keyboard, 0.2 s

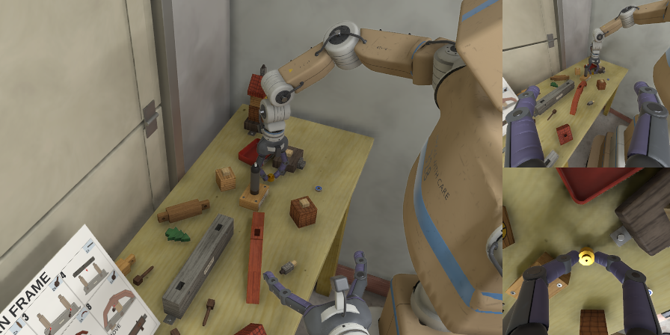R 84 1009 1151, 0 100 0, 92 0 38, 17, tips 0 -17 146, 0 17 146. L 118 646 516, -17 22 96, 97 -12 20, 126, tips 0 75 146, 0 -74 147. Base. Camera 1035, 2 65 76, 100 -3 0

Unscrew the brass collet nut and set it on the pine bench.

R> f1 x14
